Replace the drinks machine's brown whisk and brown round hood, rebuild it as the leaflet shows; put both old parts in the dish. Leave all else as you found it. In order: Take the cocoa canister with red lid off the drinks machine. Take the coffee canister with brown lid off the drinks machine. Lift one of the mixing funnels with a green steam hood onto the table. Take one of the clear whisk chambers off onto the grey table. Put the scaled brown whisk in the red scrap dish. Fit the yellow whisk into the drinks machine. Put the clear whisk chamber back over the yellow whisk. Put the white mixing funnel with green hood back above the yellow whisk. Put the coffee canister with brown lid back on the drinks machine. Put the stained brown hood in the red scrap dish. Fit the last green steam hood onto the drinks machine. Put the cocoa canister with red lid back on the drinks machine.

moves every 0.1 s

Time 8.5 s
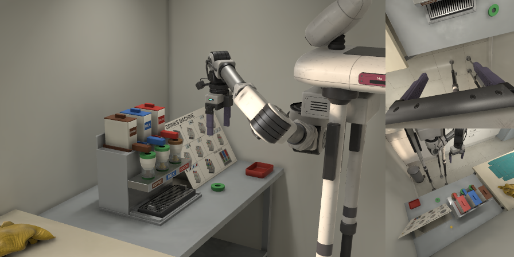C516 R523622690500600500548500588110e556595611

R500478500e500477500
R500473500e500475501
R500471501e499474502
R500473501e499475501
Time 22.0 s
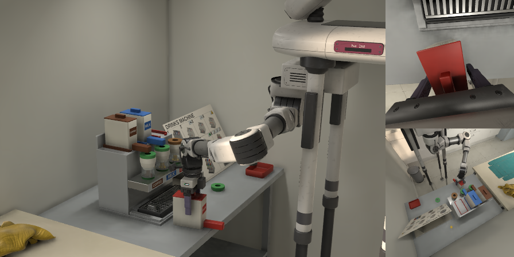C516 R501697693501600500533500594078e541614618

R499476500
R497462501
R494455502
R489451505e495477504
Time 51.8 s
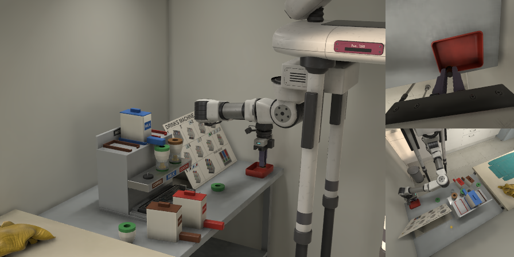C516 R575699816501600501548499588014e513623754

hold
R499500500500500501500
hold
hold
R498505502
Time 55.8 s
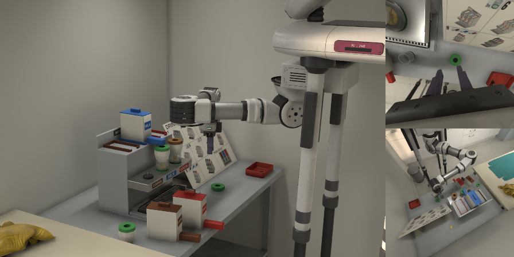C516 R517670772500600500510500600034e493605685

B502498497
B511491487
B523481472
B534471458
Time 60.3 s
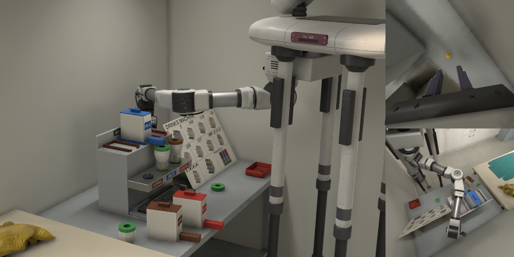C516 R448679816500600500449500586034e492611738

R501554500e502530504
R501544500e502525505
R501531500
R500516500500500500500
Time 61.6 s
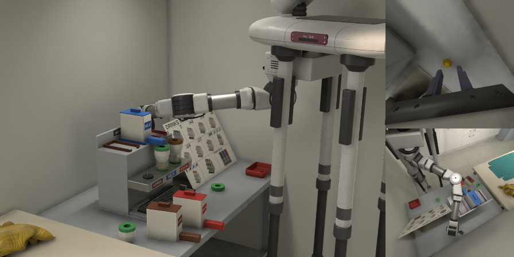C516 R448698816500600500449500586034e492613743

hold
hold
Re501463522
Re502458523
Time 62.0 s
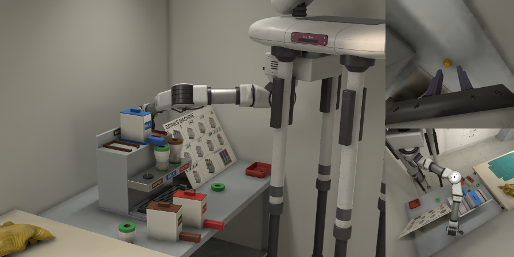C516 R448699816500600500448500586034e491603747

R497496499
hold
hold
hold
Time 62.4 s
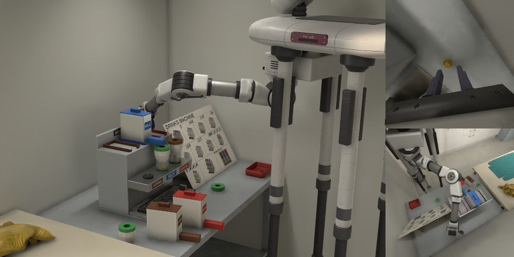C516 R448698816500600500448500586034e491597751

hold
R500506500
R500512500
R500515500
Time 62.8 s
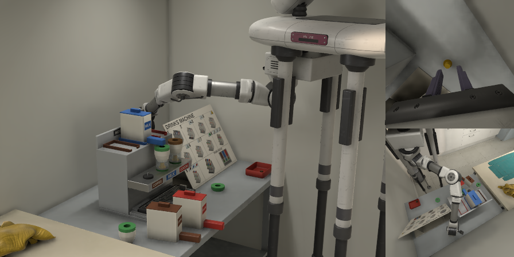C516 R448700816500600500448500586034e491598751

R500513500
hold
hold
R500500500
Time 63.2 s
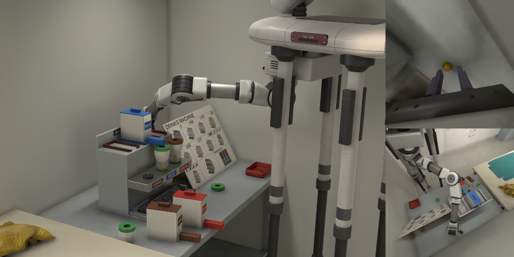C516 R448704816500600500448500586034e491600752

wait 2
R501506497
R501512494
R501516495499500500500
R500514498499500500473
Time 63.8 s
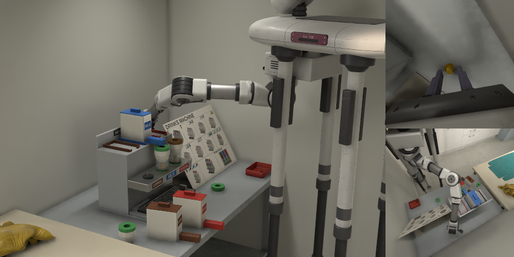C516 R448708814500600500448500586034e491602751

R500509500
R499504500
R500501500
hold
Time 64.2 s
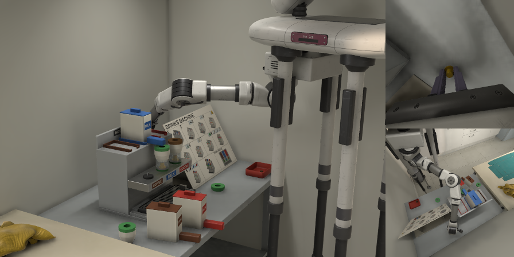C516 R448710814500600499448501586020e491604752

hold
hold
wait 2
R500489500
R500478500
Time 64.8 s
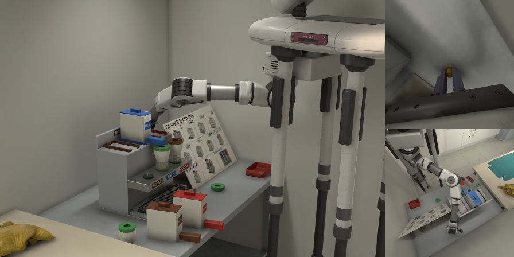C516 R448708814500600499448501586013e491603752

R499470500
R500474500
R499484500
R500494500
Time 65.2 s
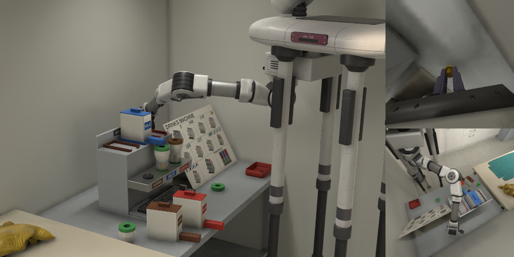C516 R448699814500600499448501586013e491597750

hold
hold
hold
R500488500
R500474500
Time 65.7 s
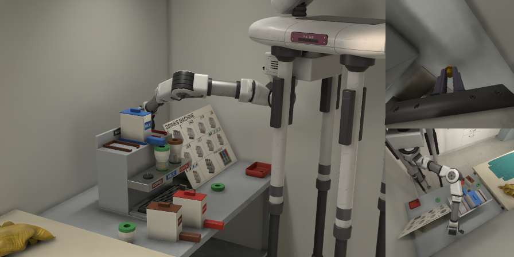C516 R448696814500600499448501586013e492596749

R499457501
R499449500
R499444500
R500446500e507477488
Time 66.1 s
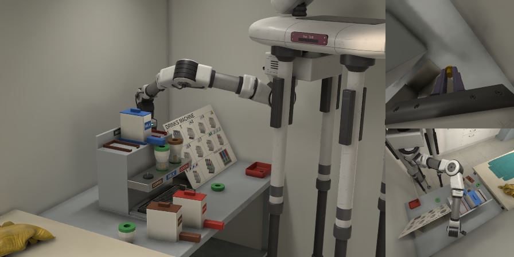C516 R448676814500600499449500586013e494585746

R502454500e506483489
R504461499500501500500e505486489
R510460498501504500500e506487484
R518456495501509499500e506491477
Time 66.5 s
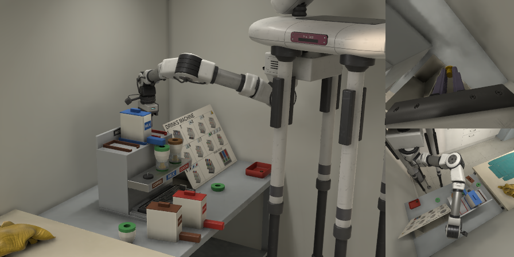C516 R451659814500600500452500588013e496578741

R522459493500514499500e505499473
R522465492500518500500e503504475
R522473492500520500500e504502478
R522476492500520499500e506497481
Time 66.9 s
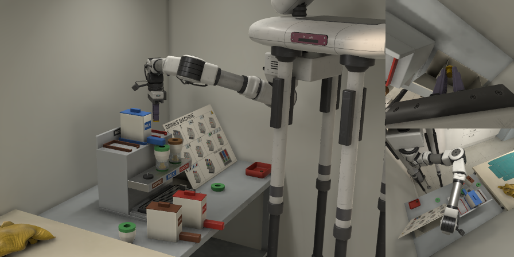C516 R460645811499600500475500597013e498578731

R523478491500520499500e504502482
R524479490500520499500e504505480
R528478488500520499500
R533477486500518500500
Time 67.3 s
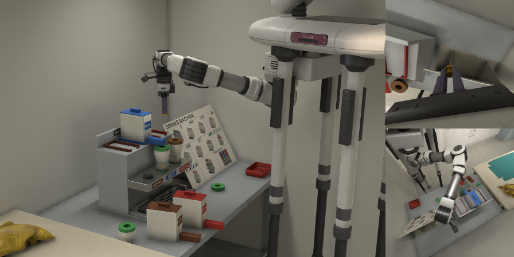C516 R469638807500600500499500600013e501578723

R539478483500513500500
R541483482500508499500e510504473
R533492485500504499500e505513478
R522501490
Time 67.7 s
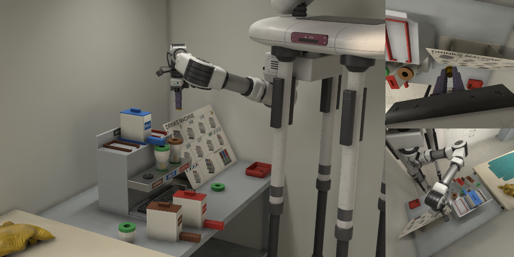C516 R485631800500600500513500599013e505578713

R510504496
R504502499
hold
hold
B499501501
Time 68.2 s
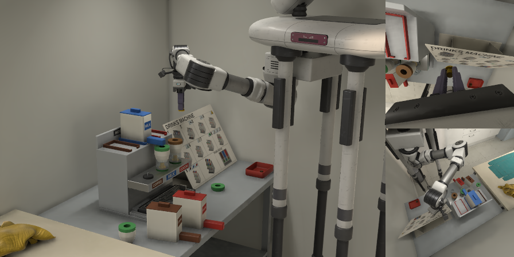C516 R487632800500600500513500599013e506579712

B493505508
B482513521
B469522537
B458530549
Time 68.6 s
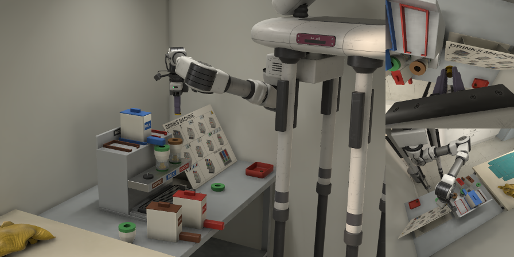C516 R484632786500600499508500600013e507579699

B451534557
B449536560
B451534558
B458530550
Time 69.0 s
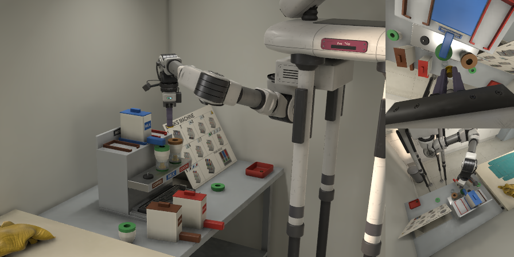C516 R479632732500600501490500599013e515579656

B467522538
B480514524
hold
hold
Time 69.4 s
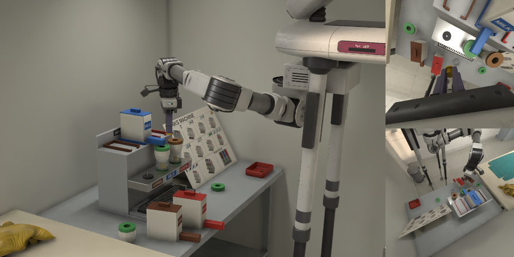C516 R479632715500600501484499599013e522579636

hold
hold
hold
hold
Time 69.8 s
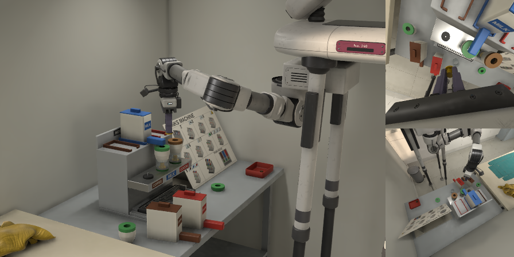C516 R479632716500600500484500599013e522579637

hold
hold
hold
R493510499500501500500
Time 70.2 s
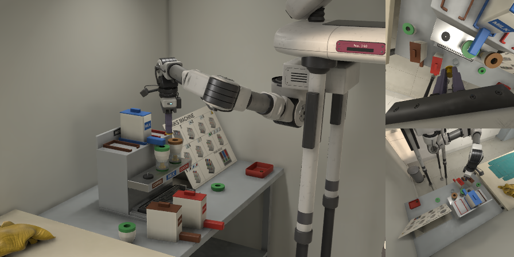C516 R479632716500600500484500599013e522579637

R486520498500504500500
R482526498500510500500
R482525498500516500500
R484522498500519500500
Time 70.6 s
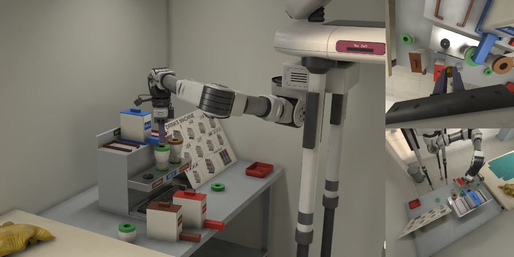C516 R473641715501600500497500600013e519585638

R486519498500520500500
R488518498500520501500
R488517498500520501500
R487518498500520500500
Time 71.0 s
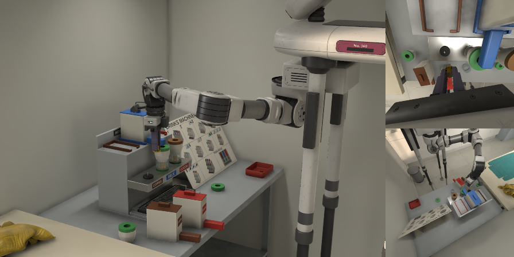C516 R468648714500600500524500597013e516591639

R486520498500519500500
R484527498500517500500
R483533498500513501500
R488531499500507500500
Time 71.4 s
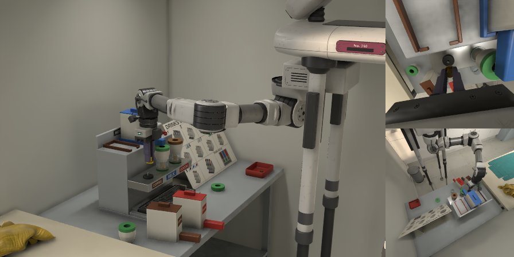C516 R460660713500600500547500588013e513597641

R494525500
R498514500
R499505500500500501500
hold
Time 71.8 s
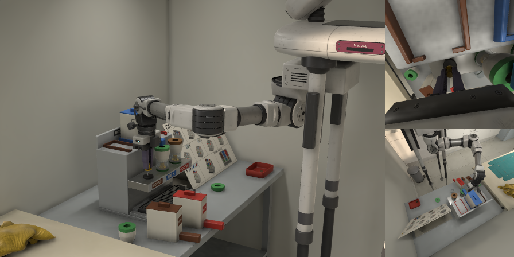C516 R459665713500600500548500588013e512601641

R500499500
hold
R500502500
R500505500
R500507500500500499500
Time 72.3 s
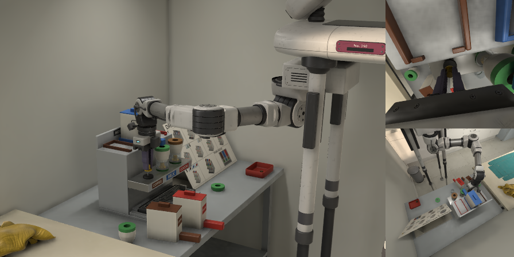C516 R459666713500600500548500588013e512601641

R500508500
R500508500
R500508500
R500509500
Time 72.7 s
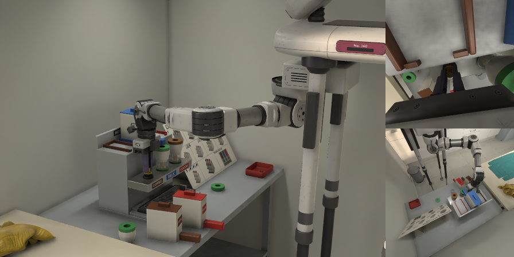C516 R459669713501600500548500588013e512602641

R501511500
R501512500
R501513500
R501515499
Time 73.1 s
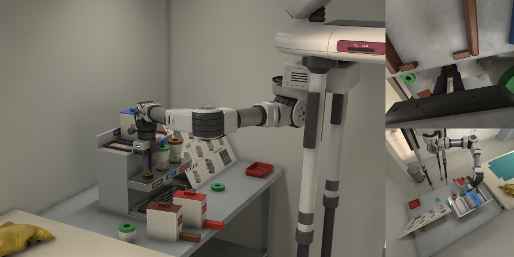C516 R459670713500600500548500588013e512603641

R501516499
R501514499
hold
R500512500
R500507499
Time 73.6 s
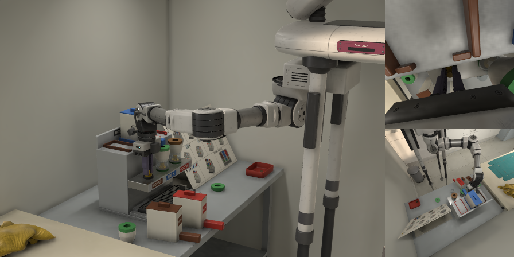C516 R459671713500600500548500588013e512604642

R500503499
R500500499
R500498499
hold
hold
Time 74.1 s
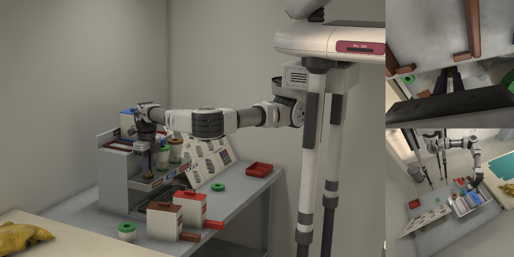C516 R459671713500600500548500588013e512603641

hold
R500500500500500500500
hold
hold
hold
R500500500500500500521
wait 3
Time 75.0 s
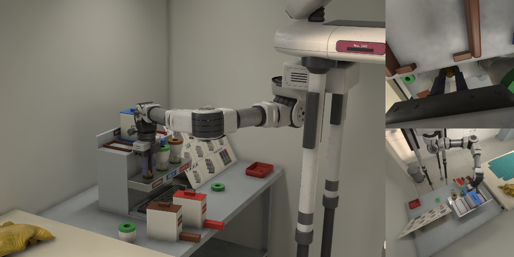C516 R459671713500600500548500588022e512603641

hold
hold
R500496500
R501488499
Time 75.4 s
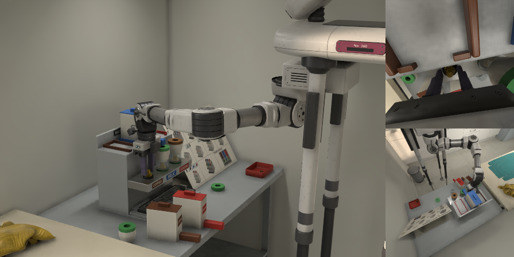C516 R459670713500600500548500588034e512603641

R505480497
R515478494
R527482492500500500534
R541490491
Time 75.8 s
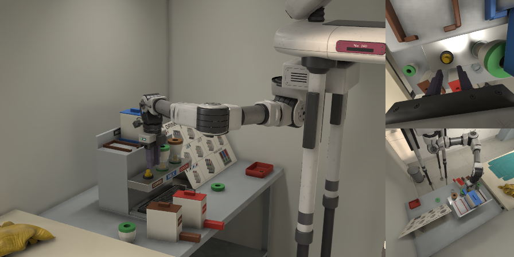C516 R465663711500600500548500588034e516599638

R550500495500499500500
R553512501
R551522508500498499500
R546530514500498499500
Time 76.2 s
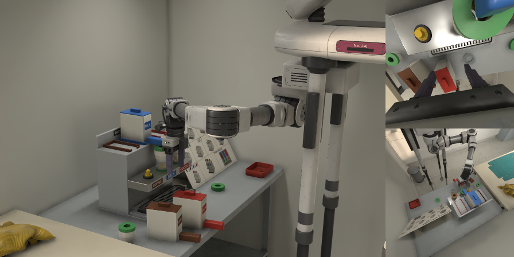C516 R487668712500600500546500589068e523599631

R541536518
R535541522500499500500
R529544523
R523546522e485531515
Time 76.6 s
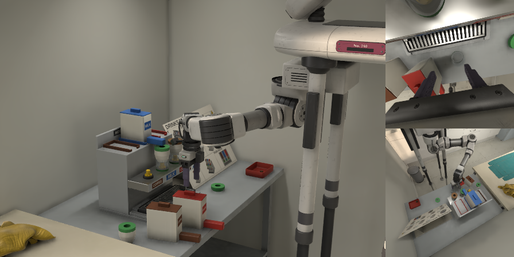C516 R500684721500600500545500589068e518606634

R517544518
R510536512
R504525507
R501512503
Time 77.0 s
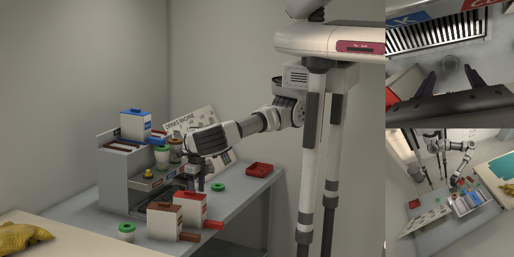C516 R504698725500600500545500589068e514616639

hold
hold
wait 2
R500510499
R500520499
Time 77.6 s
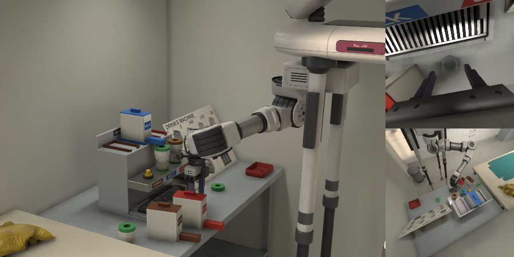C516 R504700725500600500545500589068e514617640

R501524500
R501520501501500500470e502515501
R501513500
R500507500
